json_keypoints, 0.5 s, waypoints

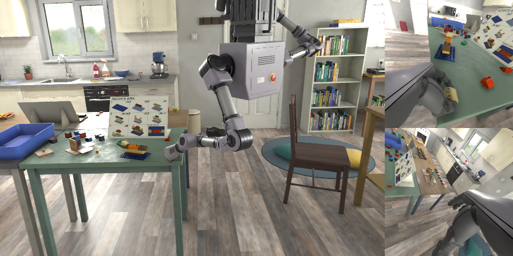R 278 -354 565, 0 0 -100, 100 0 0, 96, tips 15 -12 123, 26 105 124, 5 106 125, -16 106 122, -40 102 103. L 311 283 15, 47 -49 -73, -63 -77 11, 15, tips 14 -24 124, 22 -66 125, 5 -44 72, -11 -40 64, -27 -38 58. Base. Camera -931 1102 668, 75 -58 -31, -62 -78 -3
{"right": {"points": [278.0, -353.7, 684.9, 220.0, -353.7, 564.9, 336.0, -353.7, 564.9], "thumb": [15.0, -12.1, 123.1], "index": [25.9, 105.4, 124.4], "middle": [5.0, 106.3, 125.3], "ring": [-16.1, 106.2, 121.7], "little": [-39.7, 102.0, 103.2]}, "left": {"points": [253.8, 341.6, 102.4, 299.5, 269.1, 16.6, 321.6, 296.3, 12.6], "thumb": [14.4, -24.4, 124.2], "index": [22.1, -65.7, 125.3], "middle": [5.0, -43.6, 71.5], "ring": [-11.4, -40.4, 63.6], "little": [-27.1, -37.7, 57.7]}, "base": [0.0, 0.0, 0.000]}

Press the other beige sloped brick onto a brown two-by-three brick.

{"right": {"points": [278.1, -353.5, 684.6, 220.2, -353.6, 564.6, 336.2, -353.6, 564.6]}, "left": {"points": [248.7, 353.4, 141.8, 310.2, 295.8, 55.8, 320.1, 313.4, 53.5], "thumb": [16.5, -36.1, 121.2], "index": [21.1, -54.7, 122.2], "middle": [5.0, -43.6, 66.8], "ring": [-11.4, -40.4, 58.4], "little": [-27.1, -37.7, 55.0]}, "base": [0.1, 0.3, 0.000]}
